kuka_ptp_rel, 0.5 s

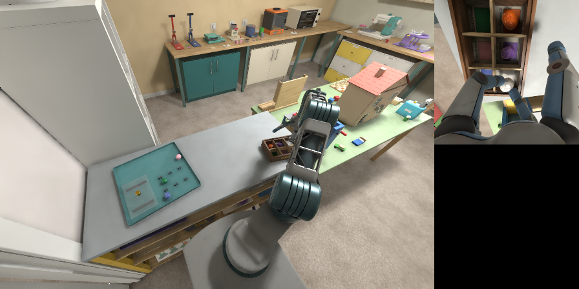R joints 76 -25 55 61 0 64 4, 423 -553 871, 0 0 -100, 57 -82 0, 19, tips 0 -18 157, 108 0 150, 0 19 157, -107 0 151. Torso joints 594. Base. Head -25 49. Camera 11 130 1564, 60 -28 -75, -43 -91 0

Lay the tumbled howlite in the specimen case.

PTP_REL {A1 -0.34, A2 0.35, A3 2.95, A4 0.72, A5 -0.02, A6 -3.69, A7 0.01}
GRIP(3.8)
